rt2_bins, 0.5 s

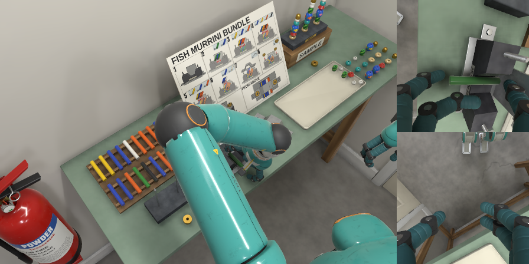R 361 -159 167, 0 0 -100, 0 100 0, 50, tips 0 -34 146, 12 33 147, -12 33 147. L 452 169 32, 25 17 -95, 74 61 30, 62, tips 0 70 147, 12 -34 147, -12 15 123. Base. Camera -33 358 933, 57 -6 -82, -11 -99 0

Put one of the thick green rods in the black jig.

0 128 128 128 128 128 128 154 128 128 128 128 128 128 128 128 128 124 125 138 147 101 128 100 128 129 127 128 128 128 128 128 128 128 128 128
